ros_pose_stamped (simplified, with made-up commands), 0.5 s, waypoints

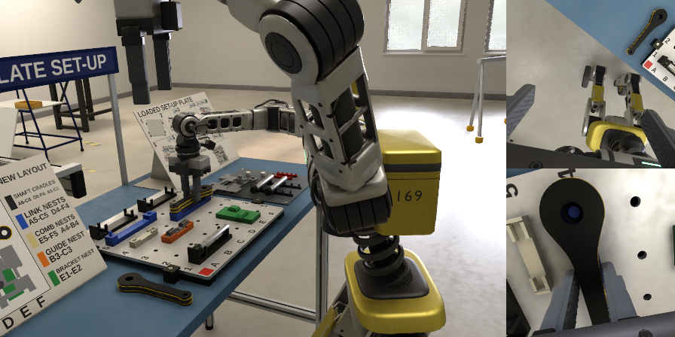R 419 -340 924, 0 0 -100, -91 41 0, 25. L 334 226 1313, 0 0 -100, 0 -100 0, 110. Base. Camera 150 864 1403, 7 -95 -31, -100 -6 -4
right_pose: {position: {x: 0.4195, y: -0.3403, z: 0.9241}, orientation: {x: 0.545, y: -0.838, z: 0.001, w: 0.000}}
right_gripper: {position: 0.0252}
left_pose: {position: {x: 0.3340, y: 0.2260, z: 1.3132}, orientation: {x: 1.000, y: 0.000, z: 0.000, w: 0.001}}
left_gripper: {position: 0.1100}
base: {forward: 0.0000, left: 0.0000, turn_left: 0.000}

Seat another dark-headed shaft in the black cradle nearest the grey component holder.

right_pose: {position: {x: 0.4195, y: -0.3403, z: 0.9381}, orientation: {x: 0.543, y: -0.840, z: -0.001, w: -0.001}}
right_gripper: {position: 0.0283}
left_pose: {position: {x: 0.3337, y: 0.2264, z: 1.3142}, orientation: {x: 1.000, y: 0.000, z: 0.000, w: 0.001}}
base: {forward: -0.0004, left: 0.0000, turn_left: 0.000}
